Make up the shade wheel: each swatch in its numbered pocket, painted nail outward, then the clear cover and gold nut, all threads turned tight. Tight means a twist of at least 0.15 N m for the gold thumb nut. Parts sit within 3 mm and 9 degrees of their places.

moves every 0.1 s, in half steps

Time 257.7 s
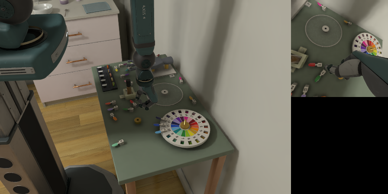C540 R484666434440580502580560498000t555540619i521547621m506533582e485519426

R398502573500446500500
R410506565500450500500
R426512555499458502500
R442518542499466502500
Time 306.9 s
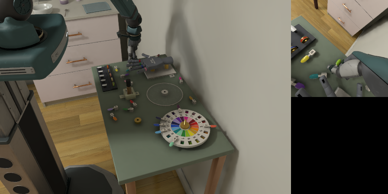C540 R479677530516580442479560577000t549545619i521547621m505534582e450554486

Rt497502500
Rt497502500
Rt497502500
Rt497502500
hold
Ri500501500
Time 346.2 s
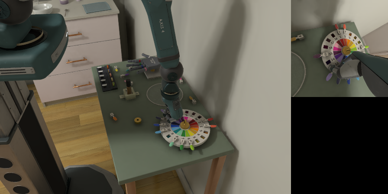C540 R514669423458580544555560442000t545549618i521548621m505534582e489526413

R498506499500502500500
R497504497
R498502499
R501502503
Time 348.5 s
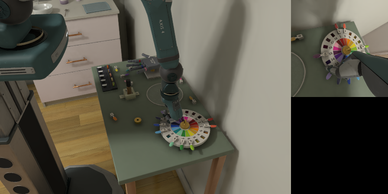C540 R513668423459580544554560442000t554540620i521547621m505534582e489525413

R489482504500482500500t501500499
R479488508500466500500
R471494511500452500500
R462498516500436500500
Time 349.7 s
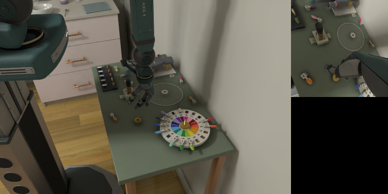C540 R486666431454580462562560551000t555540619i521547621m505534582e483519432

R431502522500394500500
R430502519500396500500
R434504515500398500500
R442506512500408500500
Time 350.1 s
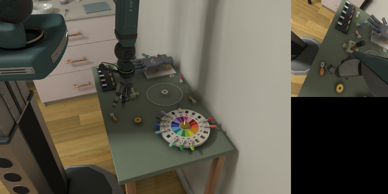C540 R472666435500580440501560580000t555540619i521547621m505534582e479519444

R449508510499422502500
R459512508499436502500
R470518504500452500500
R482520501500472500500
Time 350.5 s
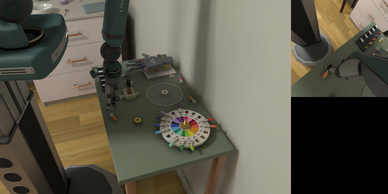C540 R464668437526580446465560572000t555540619i521547621m505534582e476522453

R493518501500488500500
R500512500
R500506500
R500502500
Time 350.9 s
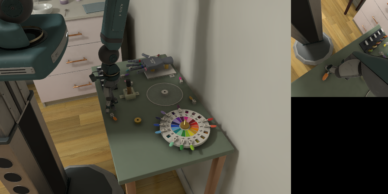C540 R463672437531580448459560569000t555540619i521547621m505534582e476526455

hold
hold
Rt500506498
hold
hold
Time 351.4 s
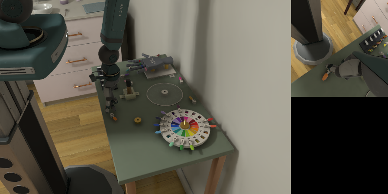C540 R463672437531580448459560569000t555544617i521547621m505534582e476526455

hold
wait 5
R502502495t500499500
R506504492500498500500
R507514490
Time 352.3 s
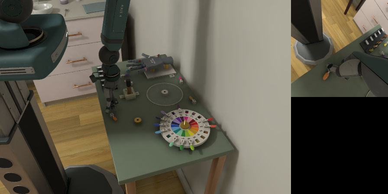C540 R464672436531580448459560569000t555545616i521547621m505534582e477526454

R504524491t500499500
R499524493t500499500
R497516497
R495508498
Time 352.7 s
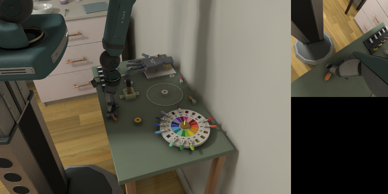C540 R464676435531580449459560568000t555544616i521547621m505534582e479531453

hold
R498500499
hold
hold
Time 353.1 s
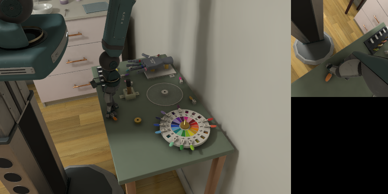C540 R463677435531580449459560568000t555544616i521547621m505534582e479531454

hold
Rt497501501
hold
hold
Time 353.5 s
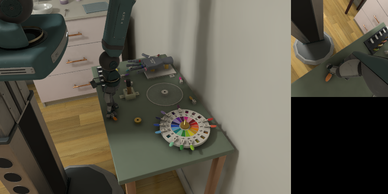C540 R463677435531580449459560568000t552545617i521547621m505534582e479531454

Rt497500501
hold
Rt497500501
Rt497501501
Rt497502500
Rt497502500
Rt497501500
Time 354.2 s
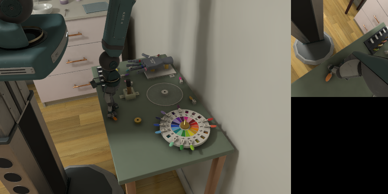C540 R463677435531580449459560568000t547546618i521547621m505534582e479531454

Rt497502500
Rt497503499
R500498500t497504499
R500492500t498504499
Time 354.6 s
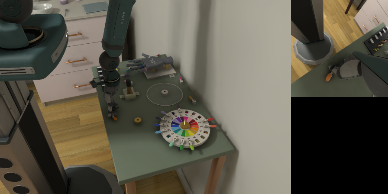C540 R463677435531580449459560568000t545548618i521547621m505534582e479531454

R501482498
R501464498t499502500
R508448497
R527438492
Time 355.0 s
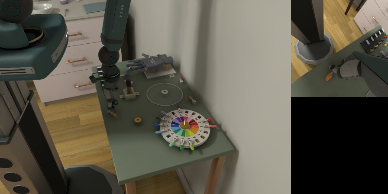C540 R464671434531580449459560568000t545549618i521547621m505534582e477524452

R550438485500498500500
R583450475500494500500
R609466467500492500500
R622480462499488502500
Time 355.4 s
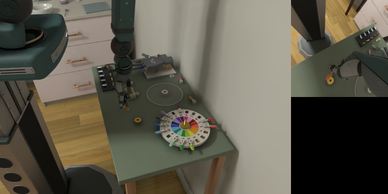C540 R480659430533580450456560567000t546549618i521547621m505534582e477511438

R626488462499482502500
R626492462500478500500
R626496462501478498500
R626500462501476498500
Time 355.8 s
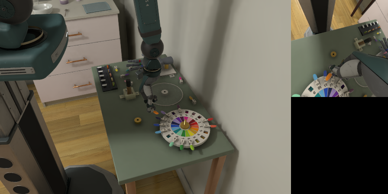C540 R507657421540580455447560560000t546549618i521547621m505534582e482513426

R627502460500472500500
R625502459500470500500
R622504462501470498500
R614510465501472498500
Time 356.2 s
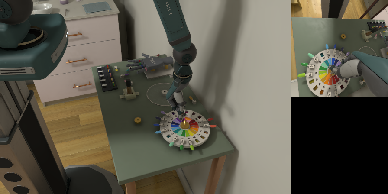C540 R534658413548580464435560547000t546549618i521547621m505534582e487521418

R601516470501474498500
R576526477501480498500
R553534484501486498500
R528534491
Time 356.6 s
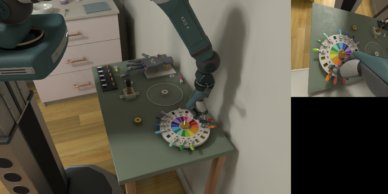C540 R552663408553580472429560537000t546549618i521547621m505534582e491534414

R510530498
R502518501
R497510501
R500502500
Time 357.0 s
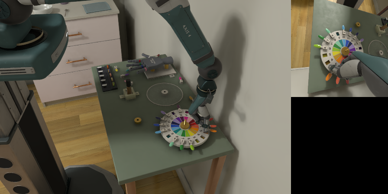C540 R553667407553580473429560536000t546549618i521547621m505534582e492539413

hold
hold
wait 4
R500504500500496500500
R501506498
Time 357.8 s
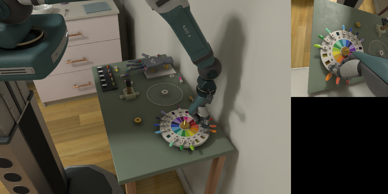C540 R553667408554580473429560536000t546549618i521547621m505534582e492539414

R501508498500496500500
R499508497500498500500
R500506500
R501504503
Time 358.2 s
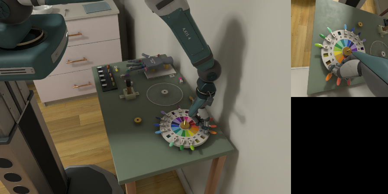C540 R553669407554580474428560535000t546549618i521547621m505534582e492541413

hold
R499502497
R499502497
R500504500
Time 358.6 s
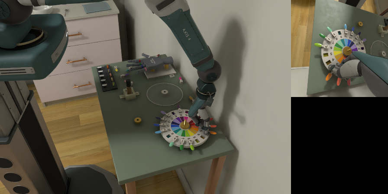C540 R553670407554580474428560535000t546549618i521547621m505534582e492541413

R501502503
hold
hold
Rt502496501
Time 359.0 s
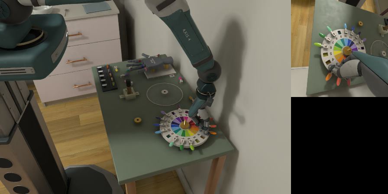C540 R553670407554580474428560535000t546549618i521548621m505534582e492541413

hold
Rt502496501
Rt502496501
Rt502497500
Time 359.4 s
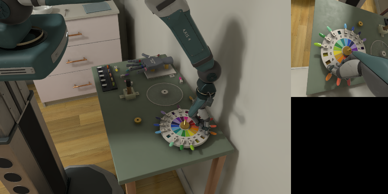C540 R553670407554580474428560535000t548544619i521547621m505534582e492541413

Rt501497501
Rt501497501
hold
Rt500498500
Rt500499500
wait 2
R500492500t505500499
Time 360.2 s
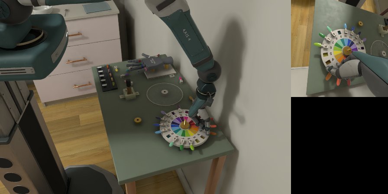C540 R553670407554580474428560535000t550540620i521547621m505534582e492541413

R500482500
R499468502
R495458507500502500500t502500499
R481456524500506500500
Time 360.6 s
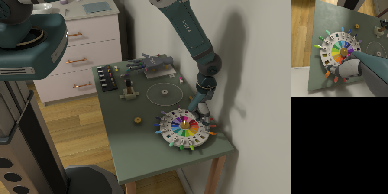C540 R553664408554580474428560535000t555540619i521547621m505534582e491536414

R462460547500512500500
R444470573500520500500
R431480592500524500500
R422488601500524500500
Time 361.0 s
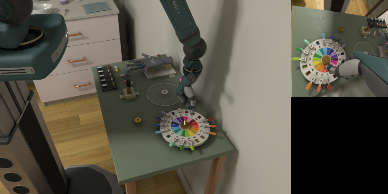C540 R540657425550580466435561545000t555540619i521547621m505534582e488525423

R419492604500524500500
R416494605499524502500
R416496605499524502500
R417498608500522500500
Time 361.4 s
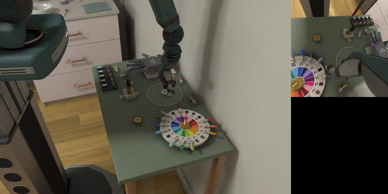C540 R522656447543580458443560556000t555540619i521547621m505534582e481519438

R417500608500522500500
R416500607500520500500
R416500605500520500500
R418502606500520500500
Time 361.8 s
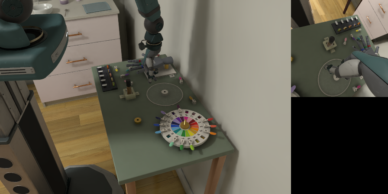C540 R506656467537580453451560563000t555540619i521547621m505534582e472517454

R417502608500520500500
R417504608500520500500
R417504608500522500500
R417506608500522500500
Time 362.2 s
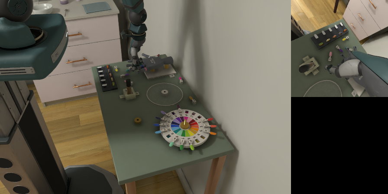C540 R486656492528580447463560571000t555540619i521547621m505534582e460518469

R417506608500522500500
R418510606500524500500
R419514604500526500500
R427522597500524500500
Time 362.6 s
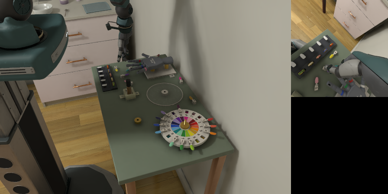C540 R468658514518580442476561576000t555540619i521547621m505534582e448523481

R437530584501522498500
R455544561503516499500
R472552538503510499500
R488548517
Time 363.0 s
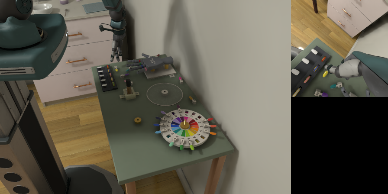C540 R460666525512580441484560578000t555540619i521547621m505534582e441534488

R496534505
R500520500500500500500
R501510498
hold
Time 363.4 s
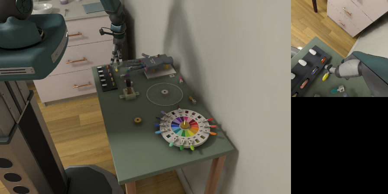C540 R459672526512580441484560578000t555540619i521547621m505534582e441539489

hold
R500500500
hold
Rt499506498
Rt500506498
hold
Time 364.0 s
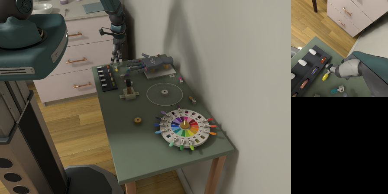C540 R459672526512580441484560578000t555544617i521547621m505534582e441539489

hold
hold
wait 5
R502500495t500499500
R502504490500498500500
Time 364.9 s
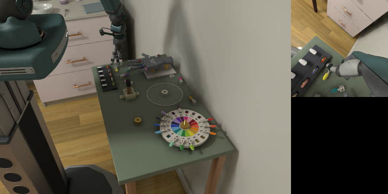C540 R460672525512580441484560578000t555545617i521547621m505534582e442539489

R502514490
R501524492t500499500
R499524493t500499500
R495518496
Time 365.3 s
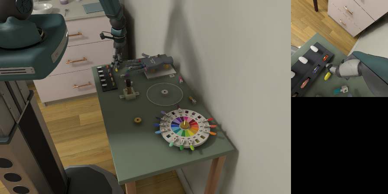C540 R460676523513580441483560578000t555544617i521547621m505534582e442542489

Rt500499500
R496502498
hold
hold
hold
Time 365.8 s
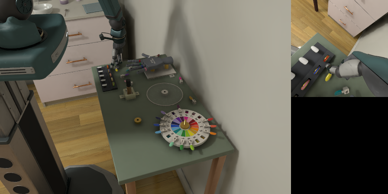C540 R459677523513580441483560578000t555544617i521547621m505534582e442543489

Rt497503500
hold
hold
Rt497503500
hold
hold
Rt498502500
Rt498501500
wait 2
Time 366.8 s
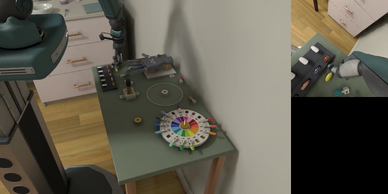C540 R459677523513580441483560578000t549548617i521547621m505534582e442543489

Rt499501500
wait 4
R500498500
R500492500
R500482500
R502464496
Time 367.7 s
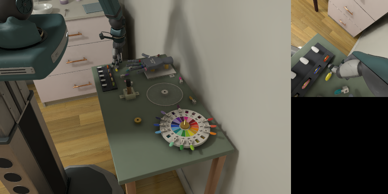C540 R459675523513580441483560578000t549548617i521547621m505534582e442541489

R506448492500498500500
R520440469500496500500
R535442445500496500500
R553454420500494500500
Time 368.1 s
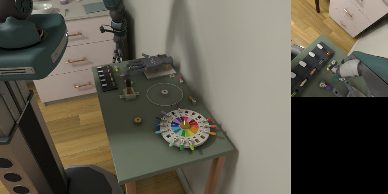C540 R462665519514580442482560578000t549548617i521547621m505534582e444529485

R565468402500494500500
R574480393497494501500
R575486389497494501500
R575492389
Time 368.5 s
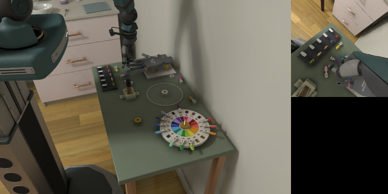C540 R478658495517580442478560577000t549548617i521547621m505534582e456520474

R575494389500498500500
R575496389
R576496387
R576498387
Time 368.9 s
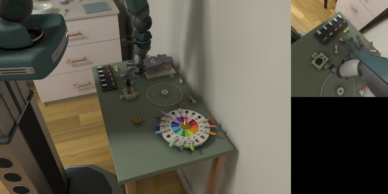C540 R494657471517580442478560577000t549548617i521547621m505534582e468516459

R577500390
R577500390500498500500
R577500390
R578500388500498500500
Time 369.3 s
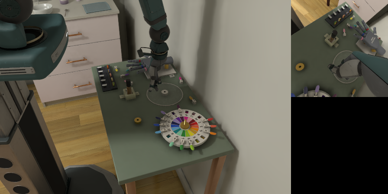C540 R510657448518580442477560576000t549548617i521547621m505534582e479517443

R576502387500498500500
R578504388500496500500
R577504390500494500500
R577504390500494500500
